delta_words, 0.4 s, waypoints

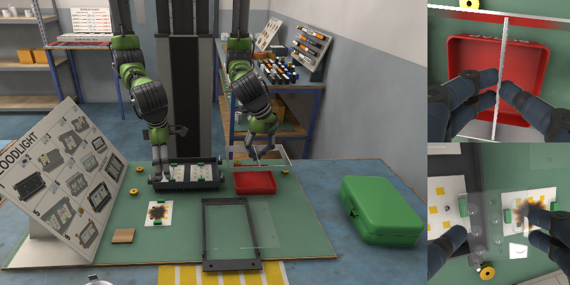R -142 488 671, 12 94 -31, 9 -33 -94, 56, tips 0 -38 146, 12 35 146, -12 35 146. L 147 485 762, -10 100 0, 99 10 5, 0, tips 0 8 145, 12 -7 146, -12 -7 146. Base. Camera 1347, 1 50 87, 100 -1 0

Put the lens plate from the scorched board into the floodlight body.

R right 6 down 2 away 41 tipnear 4 ccw 52 tipleft 12 close 14t500503500i500497500m500498500 L near 1 tipaway 0 open 1t500488495i500513494m500511495 B500500500
